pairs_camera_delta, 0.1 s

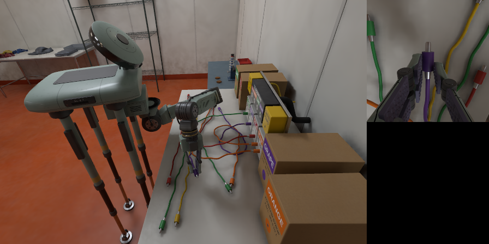R 47 189 773, 14 94 31, -97 19 -13, 16. Base. Camera 682, -8 -82 -56

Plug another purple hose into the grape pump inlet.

position x=+8 y=-41 z=-9 rotation rx=+0.3 ry=-8.5 rz=-5.3 grip=-16 | base forward=+0 left=+0 turn_left=+0.0
